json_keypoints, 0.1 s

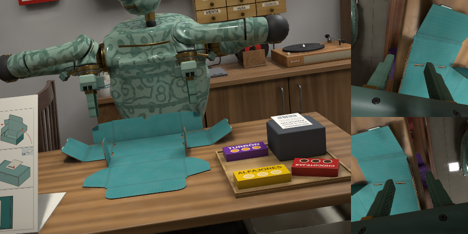R 424 -211 940, 24 1 -97, -97 -3 -24, 50. L 418 109 939, 24 1 -97, 97 2 24, 50. Base. Camera 1850 63 1300, -96 -1 -28, 3 99 -13
{"right": {"points": [394.8, -212.2, 1056.3, 457.8, -209.8, 948.4, 390.1, -211.7, 931.4]}, "left": {"points": [388.7, 107.6, 1055.4, 452.0, 109.8, 947.6, 383.8, 108.2, 930.4]}, "base": [0.0, 0.0, 0.000]}

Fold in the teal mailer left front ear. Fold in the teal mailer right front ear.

{"right": {"points": [401.3, -210.8, 1026.0, 463.8, -209.0, 917.9, 396.5, -210.4, 901.2]}, "left": {"points": [397.1, 109.6, 1026.5, 460.3, 111.3, 918.7, 392.1, 110.3, 901.6]}, "base": [-0.1, 0.1, 0.000]}
